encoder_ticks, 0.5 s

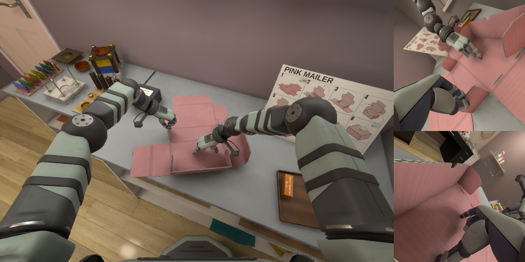R joints 94 6 21 71 -19 -25 -93, 512 -34 11, 9 2 -100, -9 100 1, 60, tips 13 -11 102, 13 86 105, 5 37 62, -9 34 55. L joints 82 13 73 31 50 -42 -144, 607 122 69, 4 1 -100, -9 100 0, 0, tips 13 -31 105, 18 -42 105, 3 -45 105, -11 -42 103. Torso joints 766. Base. Head 0 54. Camera 122 0 710, 58 0 -81, 0 -100 0
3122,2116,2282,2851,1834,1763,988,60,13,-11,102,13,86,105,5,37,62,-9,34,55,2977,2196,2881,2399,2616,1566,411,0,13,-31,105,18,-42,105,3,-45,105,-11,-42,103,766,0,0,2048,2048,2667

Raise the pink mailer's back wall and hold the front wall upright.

3097,2113,2280,2829,1839,1764,988,45,16,-6,103,14,74,108,5,37,62,-9,34,54,2959,2291,2998,2568,2637,1712,398,0,14,-46,100,17,-36,103,3,-41,104,-11,-40,102,765,0,0,2048,2048,2667
